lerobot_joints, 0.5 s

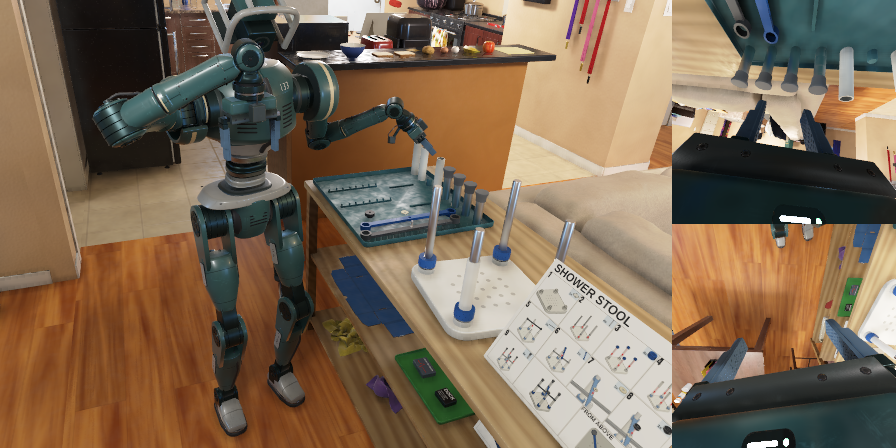R joints 104 43 -68 109 -69 115 -107, 377 -178 478, 0 0 -100, 0 100 0, 110. L joints -40 19 75 123 39 -75 15, 142 664 246, 38 59 -72, -85 53 -1, 49. Torso joints 495. Base. Camera 1397 -696 909, -70 53 -48, 58 81 4
{"right_j1.pos": 103.6, "right_j2.pos": 43.5, "right_j3.pos": -68.3, "right_j4.pos": 109.5, "right_j5.pos": -68.6, "right_j6.pos": 115.1, "right_j7.pos": -107.3, "right_grip.pos": 100, "left_j1.pos": -39.5, "left_j2.pos": 19.4, "left_j3.pos": 75.5, "left_j4.pos": 122.7, "left_j5.pos": 39.2, "left_j6.pos": -75.0, "left_j7.pos": 14.9, "left_grip.pos": 44, "t1.pos": 494.5, "forward.pos": 0.0, "left.pos": 0.0, "turn_left.pos": 0.0}

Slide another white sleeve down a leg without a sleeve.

{"right_j1.pos": 103.6, "right_j2.pos": 43.5, "right_j3.pos": -68.3, "right_j4.pos": 109.5, "right_j5.pos": -68.6, "right_j6.pos": 115.1, "right_j7.pos": -107.2, "right_grip.pos": 100, "left_j1.pos": -44.0, "left_j2.pos": 15.5, "left_j3.pos": 84.7, "left_j4.pos": 107.6, "left_j5.pos": 46.8, "left_j6.pos": -65.3, "left_j7.pos": 2.4, "left_grip.pos": 44, "t1.pos": 494.5, "forward.pos": 0.0, "left.pos": -0.1, "turn_left.pos": 0.0}
